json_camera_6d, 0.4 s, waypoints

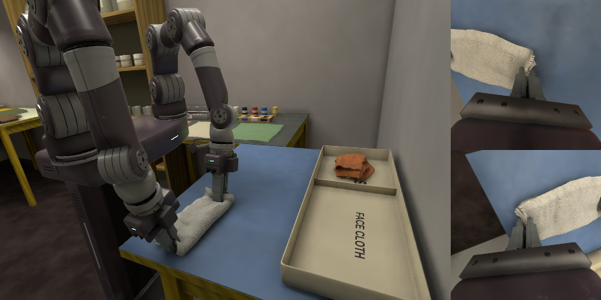R -119 200 551, 23 80 56, 47 -59 66, 9. L -17 131 710, -5 99 12, 51 -8 86, 8. Base. Camera 1188, -9 -93 -35
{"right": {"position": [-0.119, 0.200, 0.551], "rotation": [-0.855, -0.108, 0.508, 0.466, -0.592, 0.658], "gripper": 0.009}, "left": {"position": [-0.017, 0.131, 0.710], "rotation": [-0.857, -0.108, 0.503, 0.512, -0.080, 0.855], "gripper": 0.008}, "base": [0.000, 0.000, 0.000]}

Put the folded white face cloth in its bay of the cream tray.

{"right": {"position": [-0.117, 0.188, 0.546], "rotation": [-0.854, -0.114, 0.507, 0.470, -0.587, 0.659], "gripper": 0.006}, "left": {"position": [-0.016, 0.117, 0.703], "rotation": [-0.857, -0.111, 0.503, 0.512, -0.087, 0.854], "gripper": 0.005}, "base": [0.000, 0.000, 0.000]}
